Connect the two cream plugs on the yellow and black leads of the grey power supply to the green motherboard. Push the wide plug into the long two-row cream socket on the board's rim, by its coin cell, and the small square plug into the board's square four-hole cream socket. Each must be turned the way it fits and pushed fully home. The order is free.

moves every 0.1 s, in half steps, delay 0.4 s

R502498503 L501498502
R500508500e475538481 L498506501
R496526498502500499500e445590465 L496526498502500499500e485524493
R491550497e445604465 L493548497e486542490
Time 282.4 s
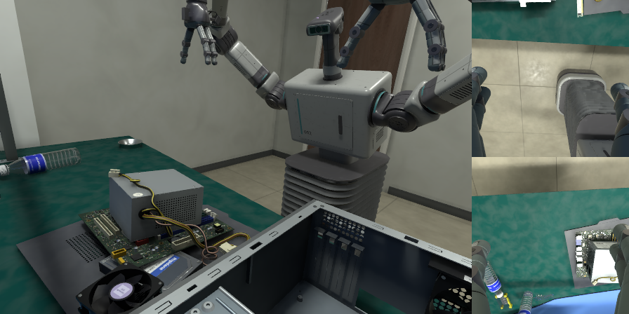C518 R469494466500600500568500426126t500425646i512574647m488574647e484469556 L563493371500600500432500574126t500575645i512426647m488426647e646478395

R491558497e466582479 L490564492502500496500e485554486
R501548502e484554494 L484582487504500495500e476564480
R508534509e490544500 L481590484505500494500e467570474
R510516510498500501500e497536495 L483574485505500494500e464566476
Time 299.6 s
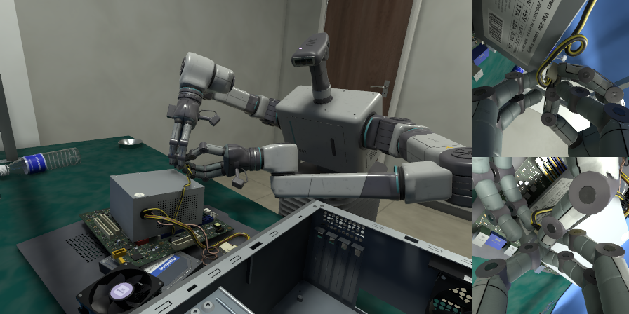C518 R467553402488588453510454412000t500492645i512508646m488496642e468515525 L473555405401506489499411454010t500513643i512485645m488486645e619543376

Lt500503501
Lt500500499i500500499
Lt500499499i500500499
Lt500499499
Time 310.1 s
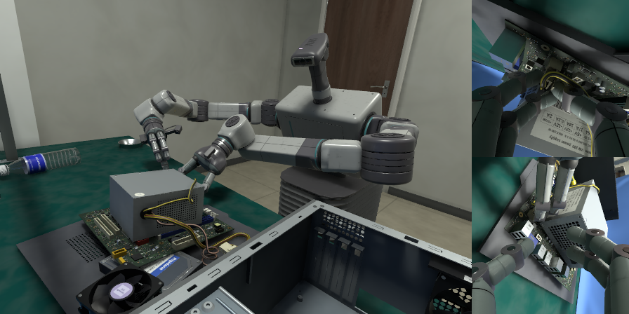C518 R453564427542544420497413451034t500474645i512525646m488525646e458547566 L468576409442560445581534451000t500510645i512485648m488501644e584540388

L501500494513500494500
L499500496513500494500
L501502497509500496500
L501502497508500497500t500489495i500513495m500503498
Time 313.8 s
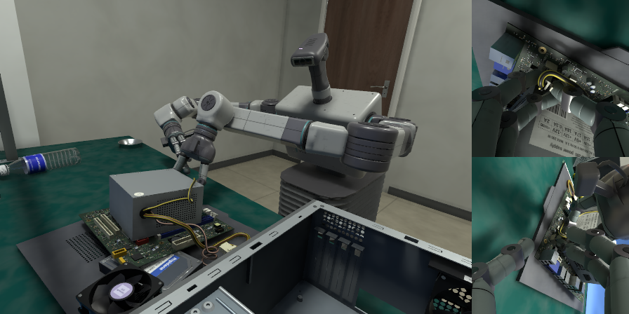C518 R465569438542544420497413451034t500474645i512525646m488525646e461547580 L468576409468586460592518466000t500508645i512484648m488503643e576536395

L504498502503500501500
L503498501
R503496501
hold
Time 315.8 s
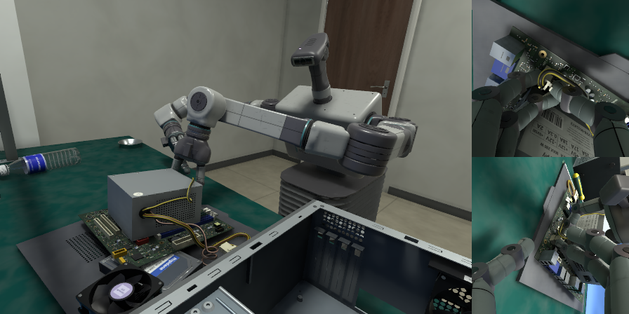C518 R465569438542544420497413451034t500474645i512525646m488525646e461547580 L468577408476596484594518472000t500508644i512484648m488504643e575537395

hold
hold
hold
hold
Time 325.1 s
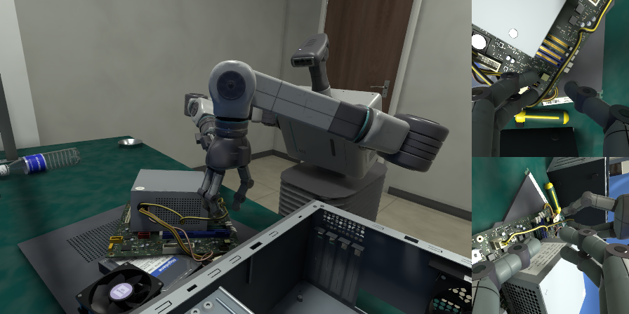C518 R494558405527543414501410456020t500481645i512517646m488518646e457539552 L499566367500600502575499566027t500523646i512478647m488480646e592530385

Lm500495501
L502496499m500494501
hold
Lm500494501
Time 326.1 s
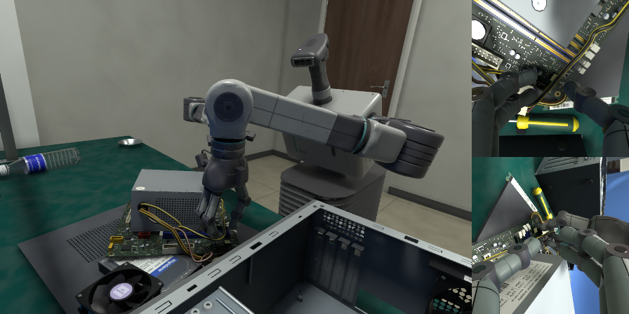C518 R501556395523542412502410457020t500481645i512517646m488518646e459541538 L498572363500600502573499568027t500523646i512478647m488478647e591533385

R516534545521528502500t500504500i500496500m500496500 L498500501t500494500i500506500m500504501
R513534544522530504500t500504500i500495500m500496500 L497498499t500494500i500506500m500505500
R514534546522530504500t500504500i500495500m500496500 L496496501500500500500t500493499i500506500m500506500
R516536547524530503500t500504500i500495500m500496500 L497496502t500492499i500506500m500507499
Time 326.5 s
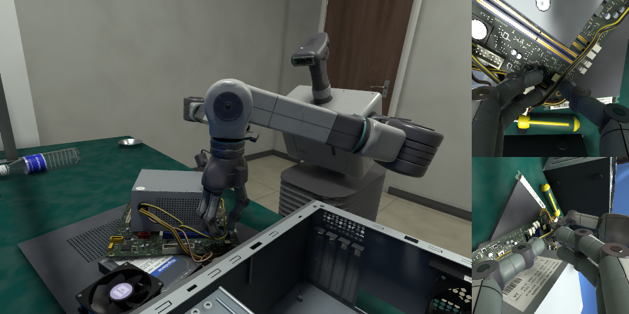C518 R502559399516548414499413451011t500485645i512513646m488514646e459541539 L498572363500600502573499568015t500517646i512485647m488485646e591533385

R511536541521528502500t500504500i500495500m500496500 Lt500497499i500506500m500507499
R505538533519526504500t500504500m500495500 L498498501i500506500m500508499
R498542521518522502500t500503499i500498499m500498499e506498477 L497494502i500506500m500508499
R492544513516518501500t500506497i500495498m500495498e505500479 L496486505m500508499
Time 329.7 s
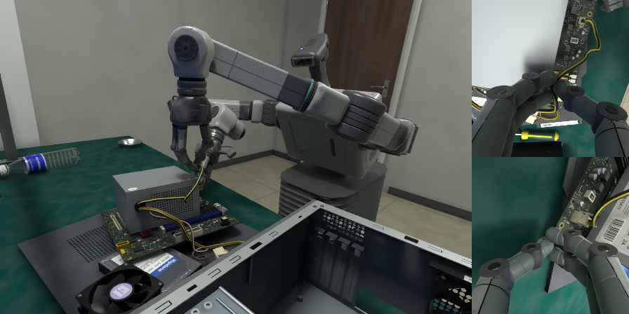C518 R476581427478574437475433430000t500495645i512504646m488503646e457542555 L478550391500600502573499568000t500512646i512498647m488496646e570521404

hold
hold
R503496501 L501498502t500483492i500512494m500511495
R506496501 L497500502t500472483i500521488m500520489
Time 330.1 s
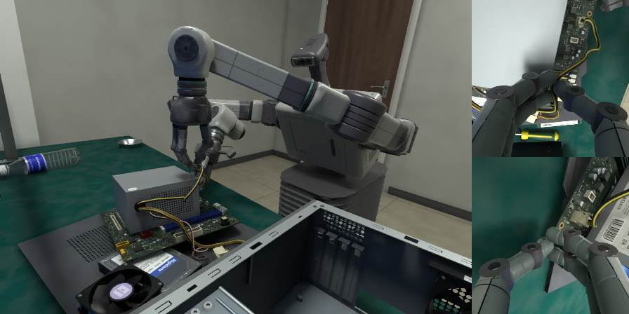C518 R476581427478574437475433430000t500495645i512504646m488503646e457542555 L478550391500600502573499568000t500512646i512498647m488496646e570521404

R507496503 L491502501t500461471i500531479m500529481
R508494504 L488502501t500461471m500529481
R507494507e502494499 L486502500
R507492507 L487502502t500464473m500526482
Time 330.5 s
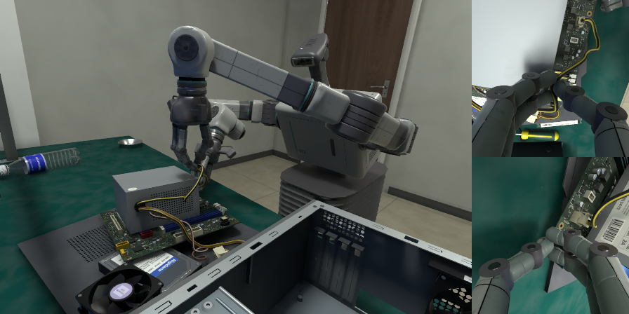C518 R476581427478574437475433430000t500495645i512504646m488504646e457542555 L478550391500600502573499568000t500511646i512498647m488497646e570521404

R507492507 L489502502t500474482i500518487m500516489
R506492505 L494502502t500496495i500496497m500495498
R505490504 L498500501t500513501i500479501m500480502
R506488505 L503498501t500517502i500476502m500477503
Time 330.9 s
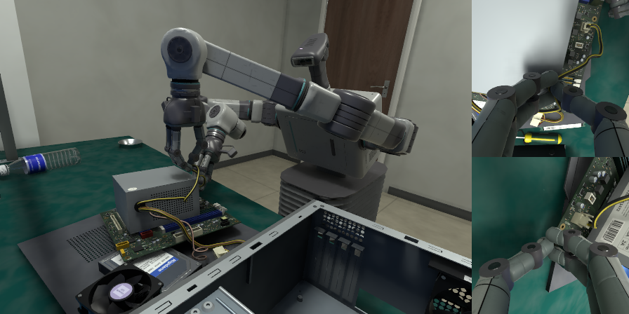C518 R477580428478574437475433430000t500495645i512504646m488504646e457541555 L474551391500600502573498568000t500509645i512500646m488499645e566521408

R507488507 Lt500520504i500475503m500475504
R506488505 Lt500509501i500483500m500481501
R506488505 Lt500502500i500488500m500487501
R506488505 Lt500498500i500493500m500491501
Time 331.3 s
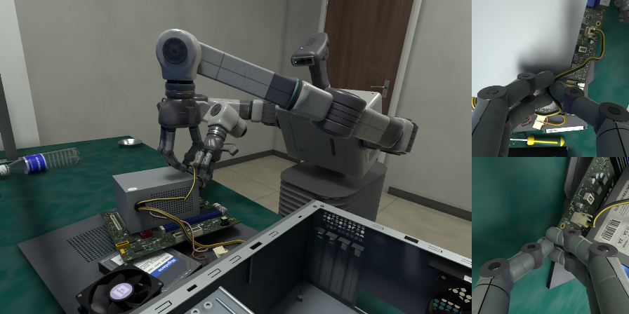C518 R478579429478574437475433430000t500495645i512504646m488504646e457540556 L472552391500600502573498568004t500513643i512490645m488492644e563520413

R506488505
R505488504 Li500498500m500496501
R505490504 Li500499500m500498501
R505492504 Li500501501
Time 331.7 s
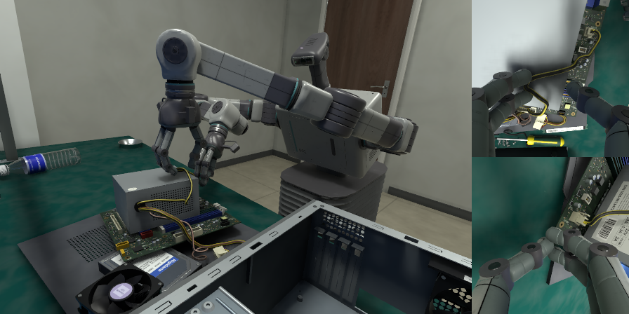C518 R479577430478574437475433430000t500495645i512504646m488504646e457539557 L472552391500600502573498568036t500526646i512472646m488473646e563520413

Li500502501m500500502
L506498501i500503501
Li500503500m500501501
Li500503500
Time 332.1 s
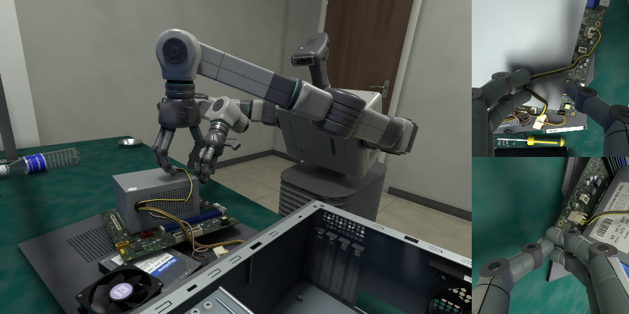C518 R479576431478574437475433430000t500495645i512504646m488504646e457539557 L472552391500600502573498568035t500524646i512471646m488472646e563520413

Li500503499m500500501
L507496503498500501500i500503499
L506492501497500502500i500503499m500499500
L506488501496500505500i500503499m500499500
L506486501496500505500
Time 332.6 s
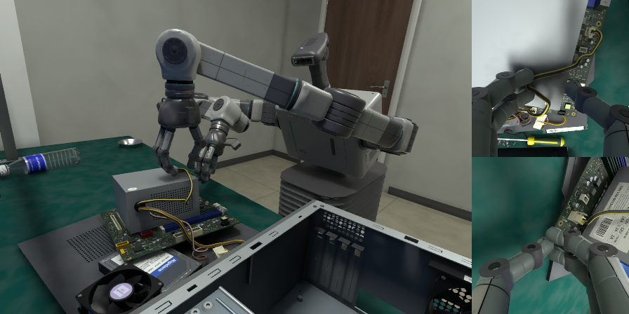C518 R479576431478574437475433430000t500495645i512504646m488504646e457539558 L472552391500600502573498568032t500524646i512474647m488475647e563520413

L507486500496500505500
L506486501
L504486499496500505500
L503486501496500505500
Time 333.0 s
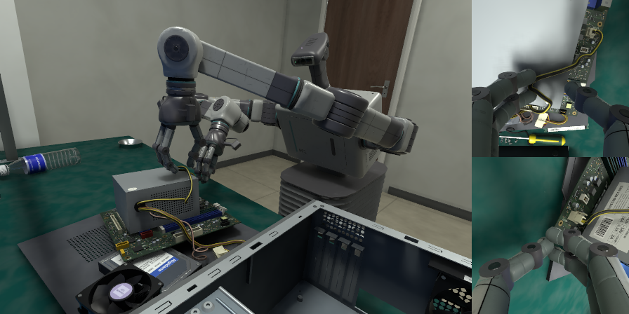C518 R479576431478574437475433430000t500495645i512504646m488504646e457539558 L472550391498600500573501568030t500524646i512477647m488478647e564520412

L504486499496500505500m500497500
L504486499496500505500
L504486499496498505500
L504486499496498505500i500499500m500495501e501490502
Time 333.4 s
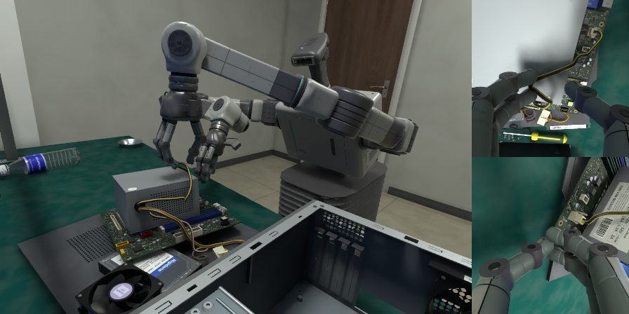C518 R479576431478574437475433430000t500495645i512504646m488504646e457539558 L472548391496600497573505568029t500524646i512478646m488478647e565520410

L504484499496500505500i500498500e501492502
L503482498496500505500
L504502502502500499500i500497501
Li500496501
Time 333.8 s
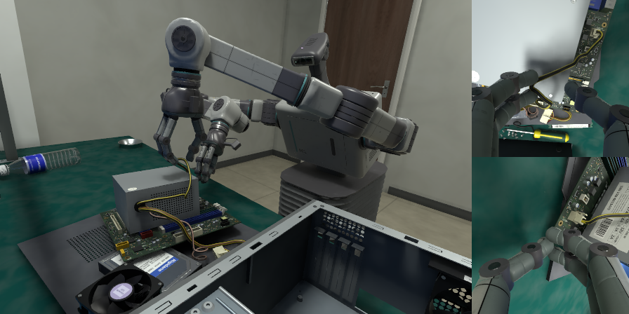C518 R479576431478574437475433430000t500495645i512504646m488504646e457539558 L472546391493600495573509568028t500524646i512479646m488479646e567519408

Lm500495501
Li500497500
hold
Lm500497501
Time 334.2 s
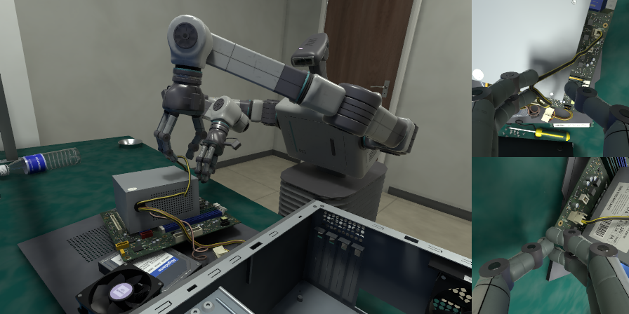C518 R479575431478574437475433430000t500495645i512504646m488504646e457539558 L472546391492600494573510568029t500524646i512478647m488477646e568518407

L504498499501492502500
L501498502502480503500m500498501
L501496504503468505500
L499496506503464505500m500499501
L499496503503462505500m500499500
L499496503503462505500
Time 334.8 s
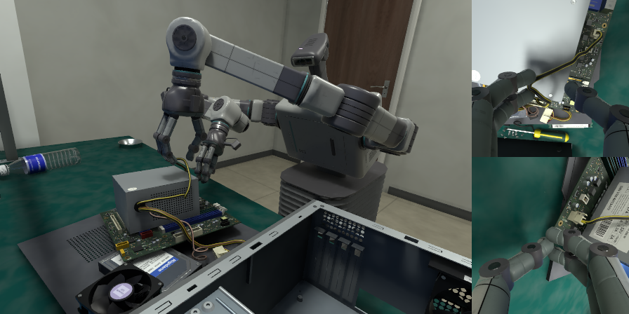C518 R479575431478574437475433430000t500495645i512504646m488504646e457539558 L472546391492600495572509569031t500524646i512477647m488475647e568518407

L499496503505462507500m500499500
L499496503505464507500i500498500
L498496501505464504500m500499500e490498514
L498496504505464504500m500500499
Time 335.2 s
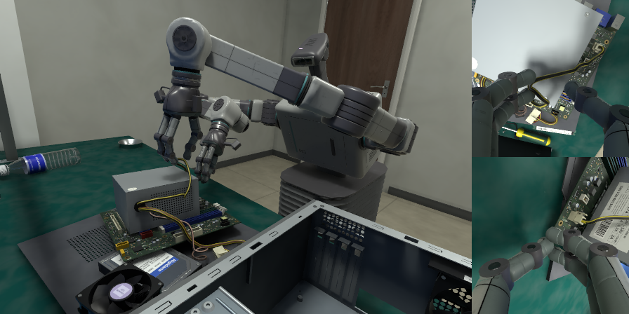C518 R479576431478574437475433430000t500495645i512504646m488504646e457539558 L471546392491599495553509584031t500524646i512477647m488476647e568519407

L498494504503464505500m500501500
L498496501506464505500
L498498501506464505500i500500501
L498498501506464505500i500501500
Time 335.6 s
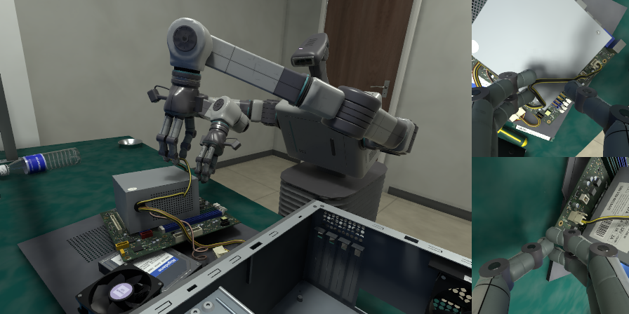C518 R479576431478574437475433430000t500495645i512504646m488504646e457539558 L470546392489599496529507595030t500524646i512477646m488476647e568519407

L498496501505464504500
L497496499505464504500
L498496501506464505500i500501500
L497496499508464504500
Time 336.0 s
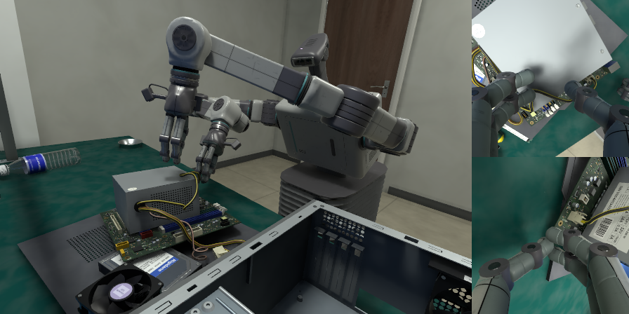C518 R479575431478574437475433430000t500495645i512504646m488504646e457539557 L468546392486599496503504600031t500524646i512475647m488476647e568519407

L499496498508464504500e490496514
L497496499507464503500
L502494499505470504500
hold
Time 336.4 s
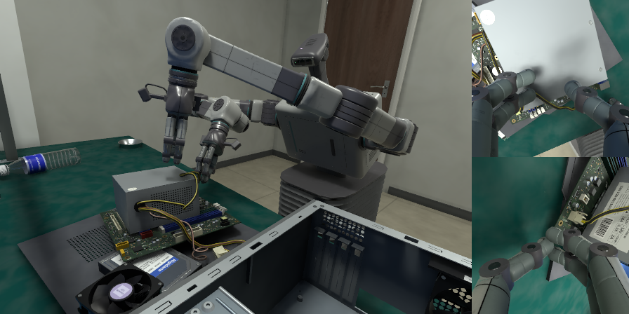C518 R479576431478574437475433430000t500495645i512504646m488504646e457539558 L467546392485599496477500597030t500524646i512476647m488477647e567519408

hold
hold
hold
hold
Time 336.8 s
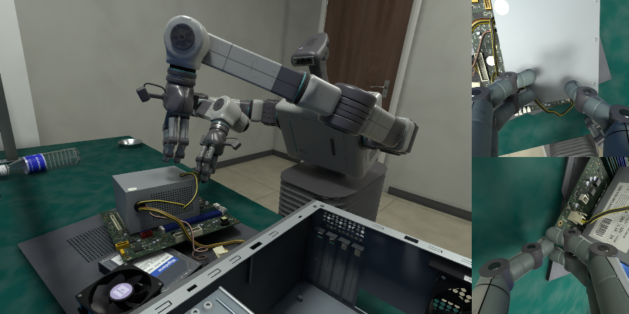C518 R479575431478574437475433430000t500495645i512504646m488504646e457539558 L465545392483599497455495589030t500524646i512477647m488477647e567518409

R506490498498498501500 L511484498500506500500
R511484498496496501500t500499500i500501500m500502500 L517472493499514498500
R517472493493492500500t500493500i500508500m500508500 L530464484496528498500
R523464491490490500500t500488501i500512500m500512501 L542466476494538499500
R527458486487488499500t500489501i500512500m500511501 L552474462492546498500
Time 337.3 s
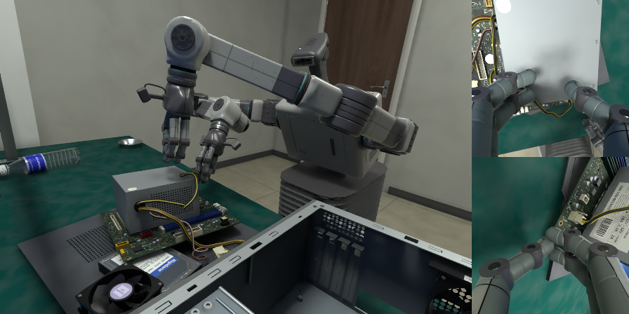C518 R479576431478574437475433430000t500495645i512504646m488504646e457539558 L465545392483598497453494588030t500524646i512477647m488477647e567518409

R528460484487488499500 L554488455492550498500
R529470478487488499500t500497500 L553498454492552498500
R533476470487488499500 L555500453492552496500e536508468
R534480465487488499500 L553504454492550496500e531508471
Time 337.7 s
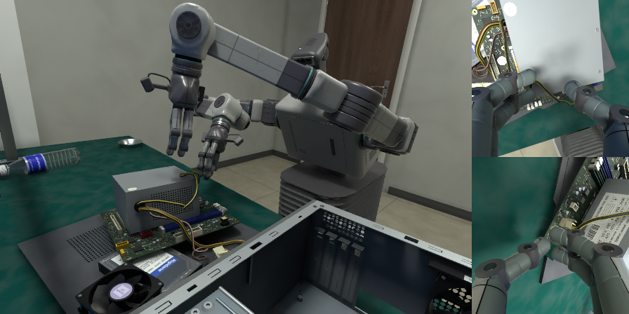C518 R482571430481571432479430432003t500489645i512509646m488510646e457538558 L470539389483599498469497595030t500524646i512477647m488477647e570516407

R534482465487488499500 L553508454494550495500e526510475
R533484463487488499500e501506470 L552516452495552493500e521516478
R533484463487490499500e502506467 L548520453494552492500e516516484
R533482463487490499500 L548522453494552492500e513516484
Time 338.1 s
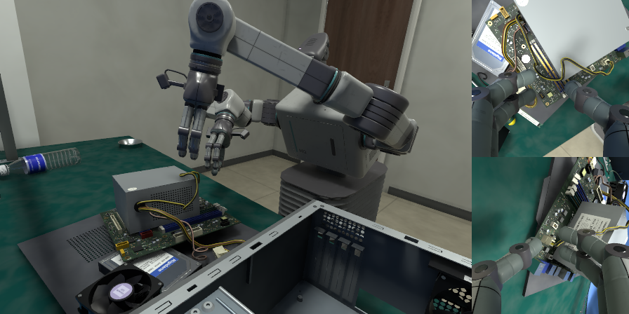C518 R488565425488565425484424437018t500482646i512517646m488517647e457539557 L480538379484599498505503600030t500524646i512477647m488477647e578517398

R534486462487488499500 L544526458496550491500e511516488
R529486461488488501500 L535536466497544492500
R525488459487488499500 L528548474499538491500
R520488455487488499500 L516562484500528493500
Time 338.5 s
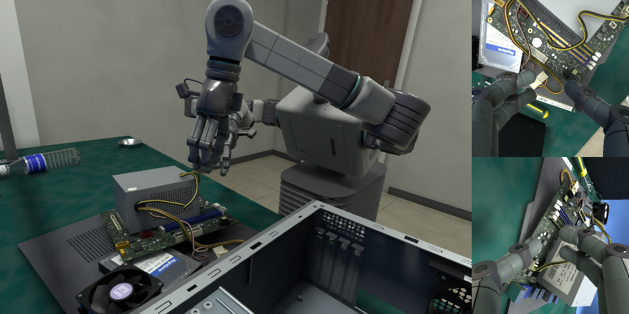C518 R495561417494558419488419443018t500482646i512517646m488517647e458540551 L490542369488599499540506591030t500524646i512477647m488477647e585519392

R514492454487488499500 L507570493500524493500
R514492454486488500500e507514468 L502574496501520494500
R512492458487488499500e507514471 L502568496501518494500
R509492467490490500500e506512477 L503552498502514496500
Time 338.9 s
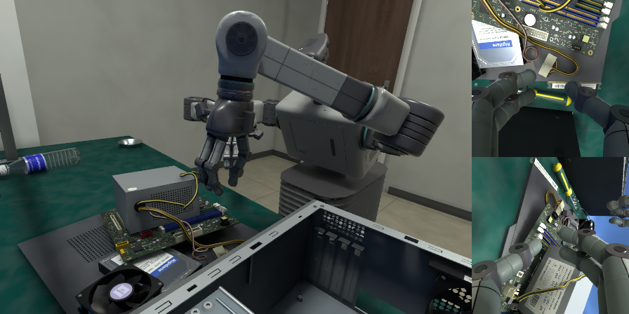C518 R501559409501551414492414449018t500482646i512517646m488517647e458542544 L498550361493600500567505574030t500524646i512477647m488477647e590523388

R505498479494494499500e503514483 L503536501501510497500
R503496491e502508492 L501514502
Re501504494 L502502503
R502496503498500501500
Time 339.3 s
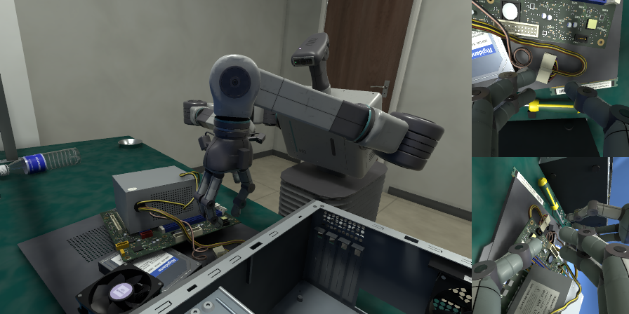C518 R503558399509543410496410456018t500482646i512517646m488517647e459545538 L498564359498600501578501563030t500524646i512477647m488477647e590530386

hold
R501498502
hold
hold
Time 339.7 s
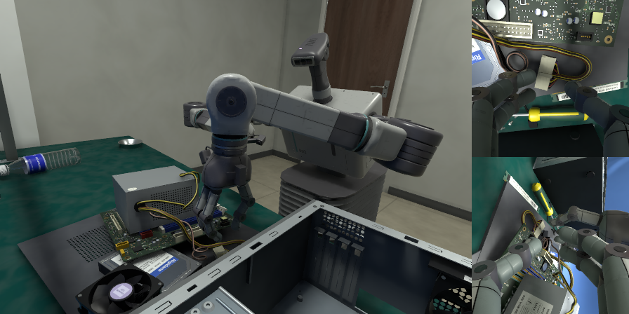C518 R504557396512541410496409458018t500482646i512517646m488517647e460546536 L498569359499600502581500559030t500524646i512477647m488477647e590532386

hold
L499494503
hold
hold
hold
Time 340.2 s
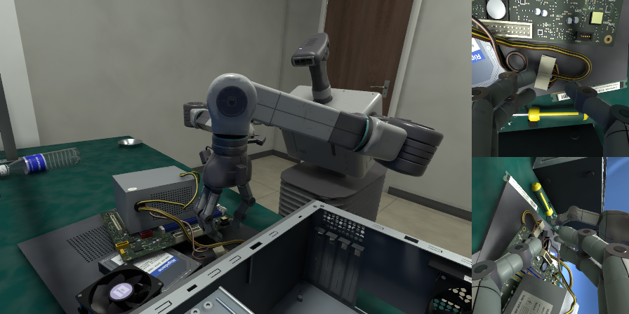C518 R504558396512541409497409459018t500482646i512517646m488517647e460546536 L498569359499600502580500559030t500524646i512477647m488477647e590532386

L502504503500506500500t500499500m500501500
L499512503500514500500t500495499i500504499m500504499
L495524503500520500500t500498500i500502500m500502500
L493528505500524500500t500494498i500505499m500505499
L495530506500524500500t500501500i500500501m500500501
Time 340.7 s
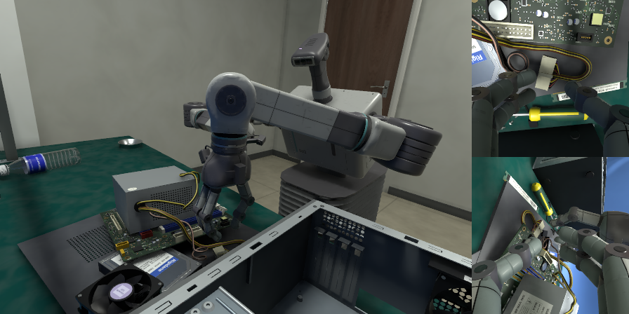C518 R504558396512541409497409459018t500482646i512517646m488517647e460546536 L498569359499600502581500559030t500524646i512477647m488477647e590532386

L498524504500518500500i500499500m500499500
L499518503500510500500
L501514502i500499500m500499500
L502514503
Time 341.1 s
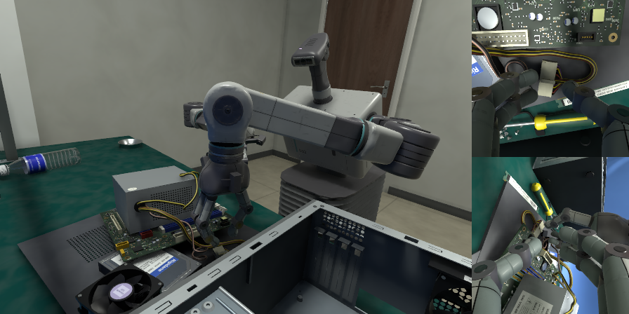C518 R504558396512541409497409459018t500482646i512517646m488517647e460546536 L497574360500600502587499549024t500521645i512480646m488479647e589534386

L502514503e491504504
L501514502
L503510501
L504510502
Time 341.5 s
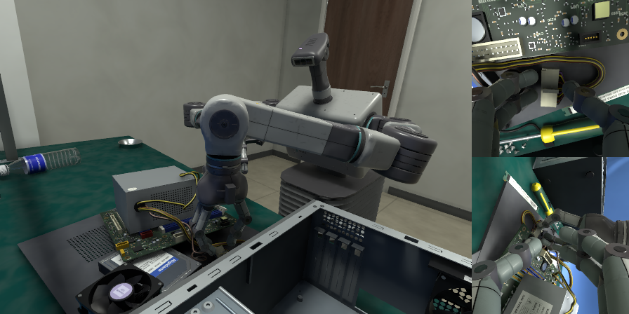C518 R504557396512541409497409459018t500482646i512517646m488517647e460546536 L496578360500600502591499541026t500522645i512479646m488479647e589537386

L502508503
L501504502
hold
hold
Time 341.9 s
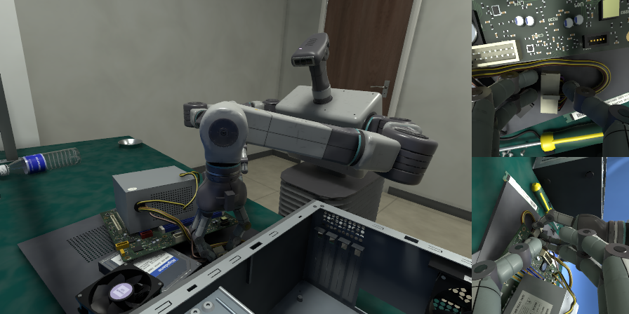C518 R504557396512541409497409459018t500482646i512517646m488517647e460546536 L496582360500600502591499541026t500522645i512479647m488479647e589537385

Lt500496500i500505500m500505500
hold
Li500505500
Lt500495500i500505500m500505500
Lt500495500i500500499m500506500
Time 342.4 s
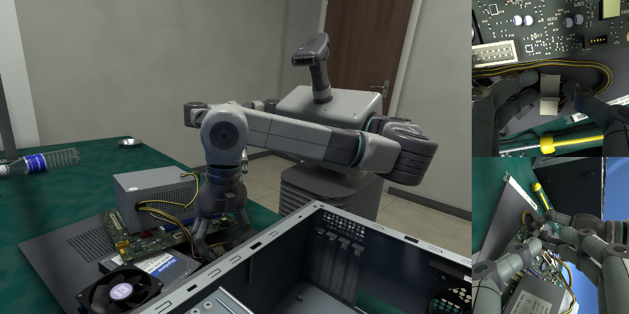C518 R504558396512541409497409459018t500482646i512517646m488517647e460546536 L496582360500600501591500541026t500522645i512479646m488479646e589538385

Lt500495500i500499500
Lt500499500m500506500
Lm500507500
Lt500493497i500505498m500507498
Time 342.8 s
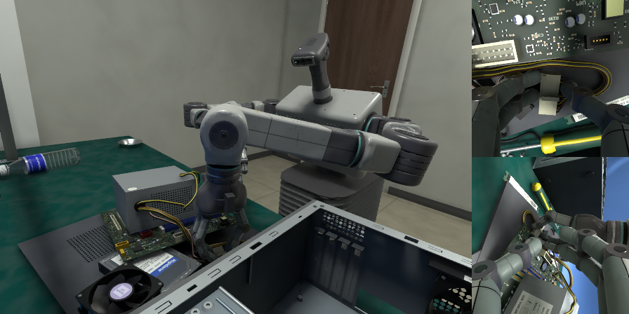C518 R504558396512541409497409459018t500482646i512517646m488517647e460547536 L496582360500600501591500541020t500519646i512483647m488480647e589538385

Lt500481492i500514495m500516494
Lt500471484i500523490m500524489
Lt500470482i500524489m500526488
Lt500471483
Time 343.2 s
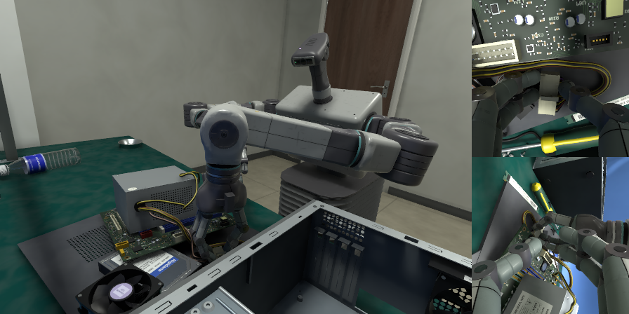C518 R504558396512541409497409459018t500482646i512517646m488517647e460547536 L496582360499600501591500541019t500517646i512482647m488481648e589538385

Lm500525489
hold
hold
hold
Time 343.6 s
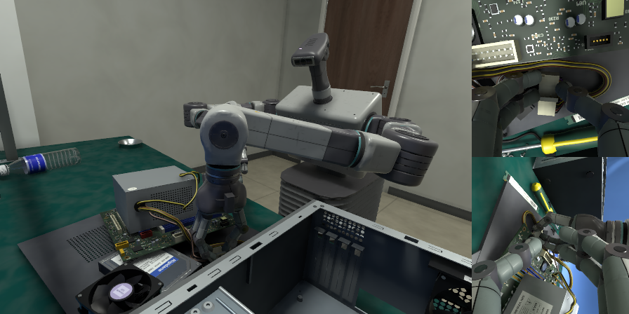C518 R504558396512541409497409459018t500482646i512517646m488517647e460547536 L496582360499600501591500541014t500514645i512483646m488483647e589538385

hold
hold
hold
L503498501500500500500
hold
hold
hold
L502496503500500500500
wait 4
L501498502t500477488i500519492m500520491
Lt500492496i500508497m500509497
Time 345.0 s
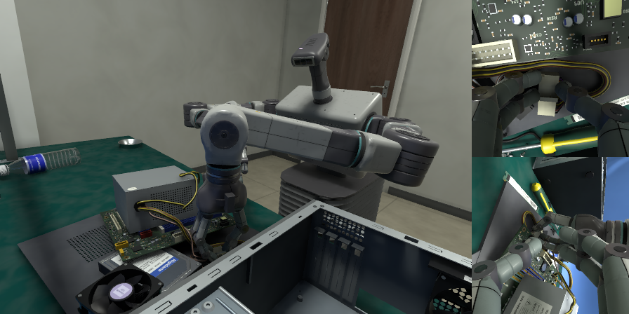C518 R504557396512541409497409459018t500482646i512517646m488517647e460546536 L496582360499600501591500541014t500513644i512483646m488483647e590538385

Lt500505501i500499500m500499500
Lt500507501i500497500m500497500
Lt500507501i500496501
Lt500506501m500497500
Lt500503500m500499500
Lt500501500i500498500
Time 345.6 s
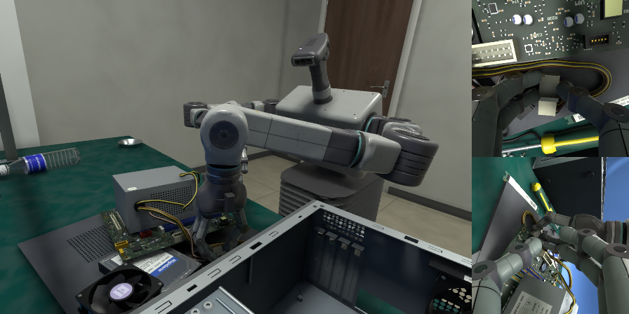C518 R504557396512541409497409459018t500482646i512517646m488517647e460546536 L496582360499600501591500541016t500516645i512483646m488483647e590538385

L504500502
L504502502502500499500t500499500
L505504504501500502500
L505506504499500503500m500501500
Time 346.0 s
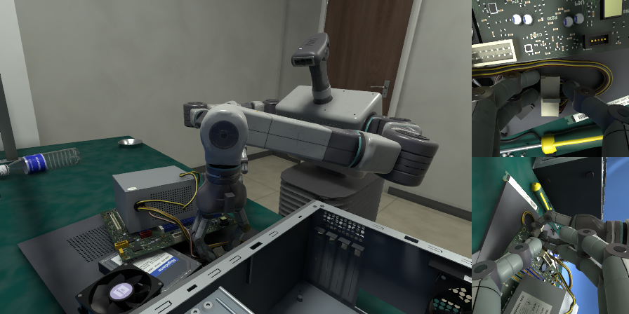C518 R504557396512541409497409459018t500482646i512517646m488517647e460546536 L496582360499600501591500541025t500522646i512480647m488480647e589538385

L505508504499500506500
L504508502499500506500i500501500
Li500501500
L501510502t500500501i500502500m500502500
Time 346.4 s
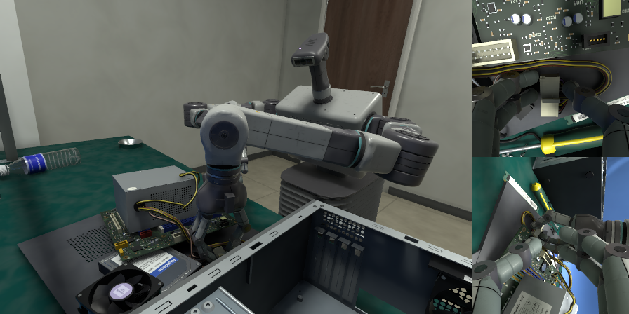C518 R504557396512541409497409459018t500482646i512517646m488517647e460546536 L496582360499600501591500541025t500521645i512480647m488479646e590538385

L501510502498500501500t500497501i500505500m500505500
hold
Lt500496501i500505500m500505500
Lt500496500i500500499m500505500
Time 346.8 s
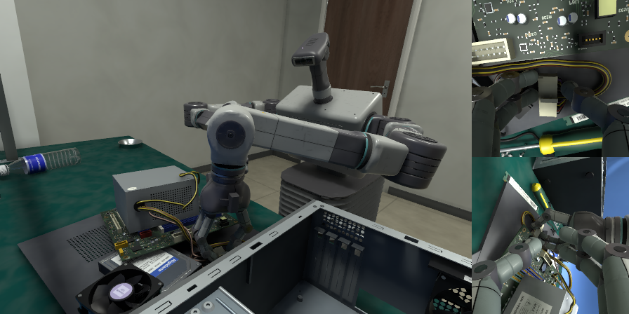C518 R504557396512541409497409459018t500482646i512517646m488517647e460547536 L497582360496600500591504541023t500520645i512479647m488480647e592539384

Lt500495500i500499500m500501500
Lt500492497i500507498m500507498
Lt500482492i500515495m500514494
Lt500473486i500522491m500521490
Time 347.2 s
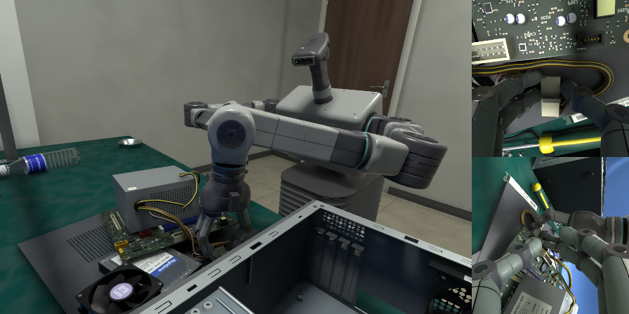C518 R504557396512541409497409459018t500482646i512517646m488517647e460547536 L497582360496600500591504541019t500519646i512483647m488484647e593539384

Lt500474487
hold
hold
hold
